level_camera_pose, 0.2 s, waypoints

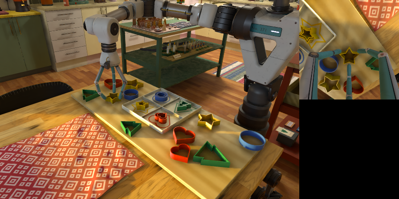R -161 461 840, 0 100 0, -88 0 48, 63, tips 0 -37 199, 33 19 199, -33 19 199. Base. Camera 503, 0 50 87, 100 -1 0
R460615460500600500412500548063t500500500i500500500m500500500 B500500500

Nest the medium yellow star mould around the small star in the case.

R460618460500600500412500548049t500508500i494496500m506497500
